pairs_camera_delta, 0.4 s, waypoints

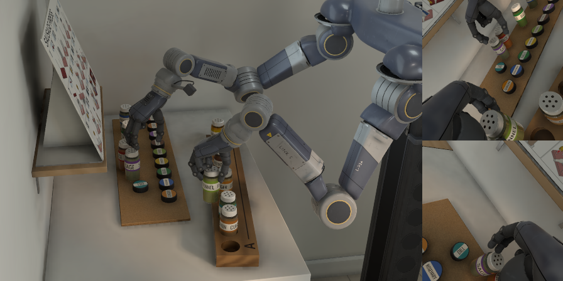R -179 2 1650, -3 88 48, -82 25 -51, 57, tips 15 11 125, 24 82 125, 6 83 126, -10 40 66, -21 39 59. L -1 88 1498, -3 88 47, 92 21 -33, 34, tips 15 -21 124, 24 -70 125, 5 -69 125, -10 -43 56, -22 -42 51. Base. Camera 1772, 3 -88 -47

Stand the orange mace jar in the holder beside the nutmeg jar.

R: position x=-56 y=-21 z=+46 rotation rx=-0.3 ry=-0.9 rz=-0.3 grip=+1 thumb thumb_x=+0 thumb_y=+0 thumb_z=+0 index index_x=+0 index_y=+0 index_z=+0 middle middle_x=+0 middle_y=+1 middle_z=+0 ring ring_x=+0 ring_y=+0 ring_z=+0 little little_x=+0 little_y=+0 little_z=+0 | L: position x=+29 y=-11 z=+19 rotation rx=+0.1 ry=+0.1 rz=-0.1 grip=-15 thumb thumb_x=+4 thumb_y=-40 thumb_z=-15 index index_x=-4 index_y=+23 index_z=-8 middle middle_x=+1 middle_y=+19 middle_z=-7 ring ring_x=+0 ring_y=+0 ring_z=+0 little little_x=+1 little_y=+0 little_z=+0 | base forward=+0 left=+0 turn_left=+0.0
